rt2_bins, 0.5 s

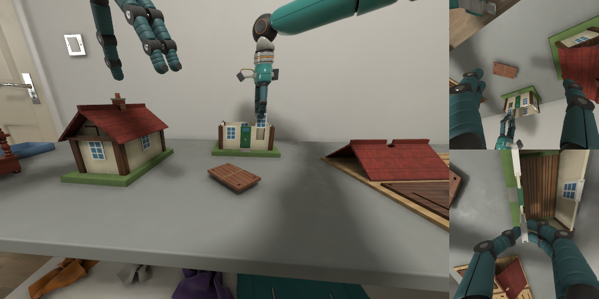R 436 -531 147, 0 -5 -100, 60 -80 4, 6, tips 0 -12 146, 12 11 147, -12 12 147. L 441 -160 238, 4 -25 -97, 99 17 0, 126, tips 0 75 145, 12 -74 147, -12 -74 147. Base. Head -46 18. Camera 160 -67 187, 66 -68 -31, -72 -70 0

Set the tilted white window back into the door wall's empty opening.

0 127 128 99 128 128 128 255 128 128 128 128 128 128 128 128 128 128 128 128 128 128 128 0 128 128 128 128 128 128 128 128 128 128 128 128 128 128
